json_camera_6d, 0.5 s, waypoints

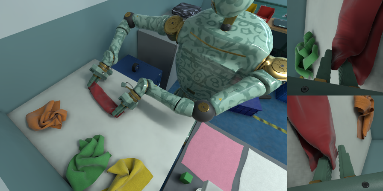R -322 -62 786, -58 81 -1, -34 -26 -91, 13. L -145 94 674, -73 68 7, 33 27 91, 13. Base. Camera 1405, 4 -61 -79
{"right": {"position": [-0.322, -0.062, 0.786], "rotation": [0.737, 0.526, -0.424, -0.339, -0.255, -0.906], "gripper": 0.013}, "left": {"position": [-0.145, 0.094, 0.674], "rotation": [-0.600, -0.681, 0.420, 0.332, 0.266, 0.905], "gripper": 0.013}, "base": [0.000, 0.000, 0.000]}

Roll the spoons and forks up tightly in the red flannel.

{"right": {"position": [-0.324, -0.063, 0.782], "rotation": [0.737, 0.526, -0.424, -0.339, -0.255, -0.906], "gripper": 0.020}, "left": {"position": [-0.148, 0.093, 0.670], "rotation": [-0.600, -0.682, 0.419, 0.332, 0.265, 0.905], "gripper": 0.020}, "base": [0.000, 0.000, 0.000]}
